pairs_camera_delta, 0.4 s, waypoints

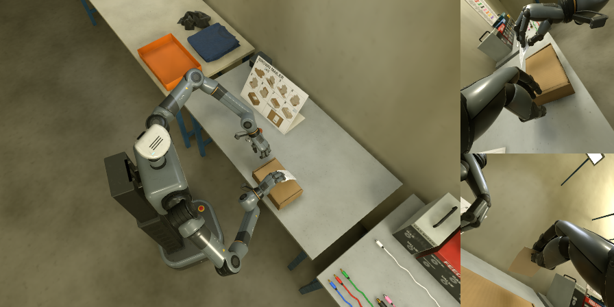R 257 113 1569, 78 -26 57, 30 -64 -70, 0, tips 16 39 123, 24 50 123, 6 54 123, -13 52 120. L 159 -1 1686, 2 47 88, -74 -59 33, 27, tips 17 -25 124, 26 -69 124, 6 -68 125, -14 -67 121. Base. Camera 2438, -3 -47 -88

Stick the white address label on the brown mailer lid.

R: position x=+1 y=+2 z=+1 rotation rx=+0.0 ry=-0.3 rz=+0.4 thumb thumb_x=+3 thumb_y=+13 thumb_z=-5 index index_x=-1 index_y=-11 index_z=-5 middle middle_x=+0 middle_y=-4 middle_z=-2 ring ring_x=+0 ring_y=-1 ring_z=-1 | L: position x=+78 y=+47 z=-12 rotation rx=+0.1 ry=+2.2 rz=+3.2 grip=-7 thumb thumb_x=+0 thumb_y=-7 thumb_z=-2 index index_x=+0 index_y=+4 index_z=+0 middle middle_x=+0 middle_y=+3 middle_z=+0 ring ring_x=+0 ring_y=+0 ring_z=+0 | base forward=+0 left=+0 turn_left=+0.1
